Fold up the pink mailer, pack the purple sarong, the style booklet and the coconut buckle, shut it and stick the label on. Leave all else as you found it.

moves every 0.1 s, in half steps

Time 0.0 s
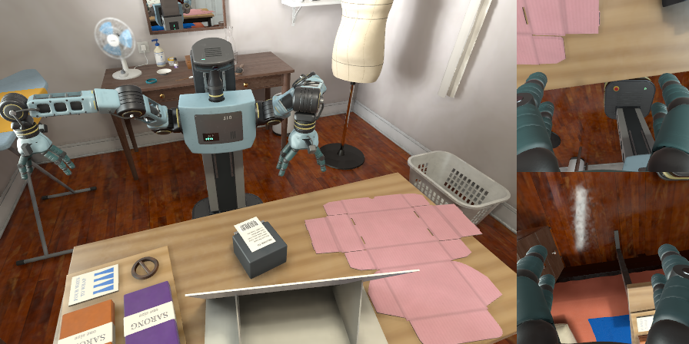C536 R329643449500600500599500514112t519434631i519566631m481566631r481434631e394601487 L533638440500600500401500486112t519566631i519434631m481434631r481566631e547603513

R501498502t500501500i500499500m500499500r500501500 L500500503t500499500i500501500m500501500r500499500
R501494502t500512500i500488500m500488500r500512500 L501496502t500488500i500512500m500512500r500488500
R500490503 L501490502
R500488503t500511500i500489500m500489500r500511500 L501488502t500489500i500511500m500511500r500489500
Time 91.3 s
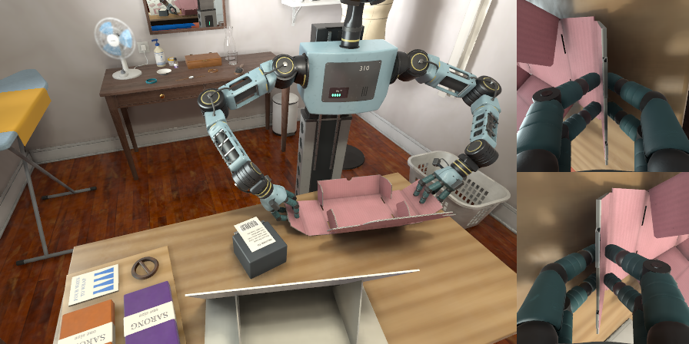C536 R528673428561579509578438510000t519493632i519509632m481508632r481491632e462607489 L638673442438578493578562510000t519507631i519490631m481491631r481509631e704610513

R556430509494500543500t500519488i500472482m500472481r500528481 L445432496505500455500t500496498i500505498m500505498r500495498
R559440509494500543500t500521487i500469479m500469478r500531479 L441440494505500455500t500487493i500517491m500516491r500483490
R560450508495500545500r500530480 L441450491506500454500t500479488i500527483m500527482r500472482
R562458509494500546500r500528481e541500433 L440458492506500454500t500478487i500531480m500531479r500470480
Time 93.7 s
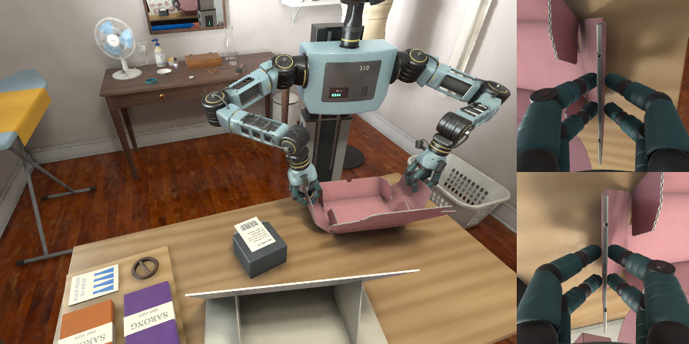C536 R538660429523597503596477513008t519489631i519513631m481514632r481490630e468605479 L629660441476597497596524512009t518512630i519487631m481487631r481511630e698607495

Rr500485501 Lt500514501m500487500r500514501
Lr500508500
hold
Rt500499500 Lt500501500r500502500
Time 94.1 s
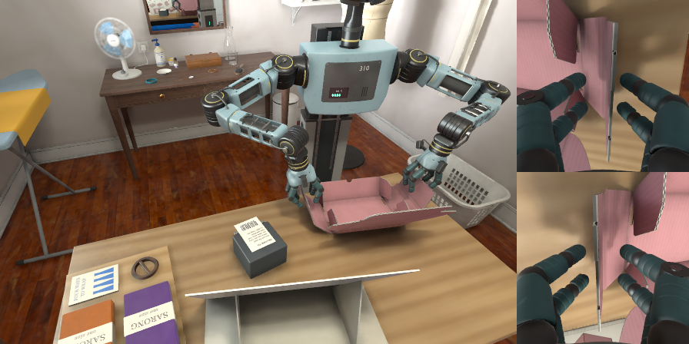C536 R537660429523597503596476513035t519475631i519526631m481526631r481475631e468605479 L629660441476597497596524513035t518525631i519475631m481474631r481525631e698607495

hold
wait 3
R498480501t500498500i500502500m500502500r500497501 L503484503t500502500i500498500m500498500r500503500
R493448501500500503500 L508456504500500497500
R492420499499500506500t500503499i500496499m500496499r500503499 L513428503
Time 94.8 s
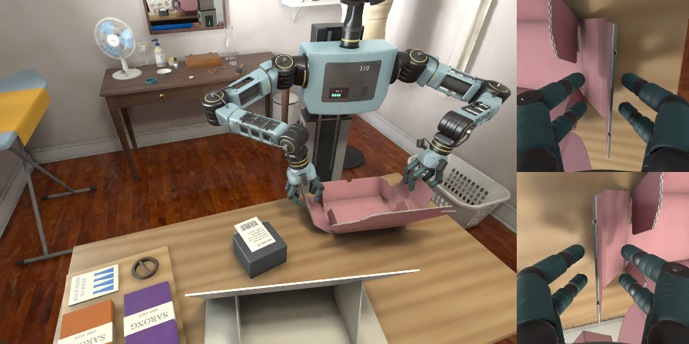C536 R537658429523597503596477513038t519473631i519527631m481527631r481473631e468604479 L629658441477597497596524513038t518527631i519473631m481473631r481527631e699606495

R499408498499500508500t500509498i500487497m500487497r500513497 L515412503501500494500
R526422494499500514500t500504499i500493498m500493498r500507498 L494422499502500490500t500495500i500504500m500505500r500496500
R569452490498500523500t500510497i500484495m500484495r500517495e563492423 L457448491503500482500
R596488476500500526500t500498501i500504501m500504501r500496501 L422480484505500475500t500495500i500504500m500505500e425500399
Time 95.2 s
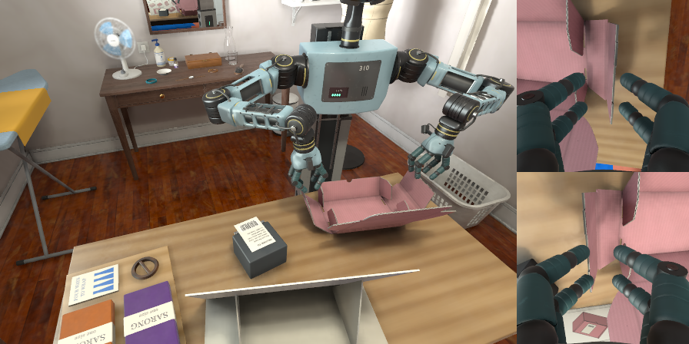C536 R540645428516599502598484513021t519480630i519517629m481517629r481483629e471601473 L629645441482598498597518513033t518524631i519475631m481475631r481526631e697603491

R601520456505500522500m500506502r500494502 L403508479504500471500t500496500i500504500m500505500r500496500
R580546437510500512500i500509503 L406534483503500472500i500504500r500496500
R555564422517500502500 L424562492501500479500i500501500m500501500r500499500
R530562429517500496500 L450568499500500487500t500495498i500506498m500507498r500494498
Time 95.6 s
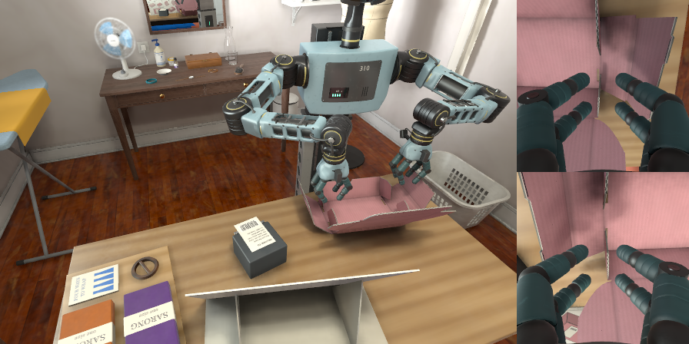C536 R554650419506599508599493513028t519478631i519522631m481522631r481478631e489603459 L615649437497600501599503513025t518520631i519479631m481480631r481522631e682605475

R515542455 L475550505t500499500i500501500m500501500r500498500
hold
L498506504t500502501i500499501m500498501
hold
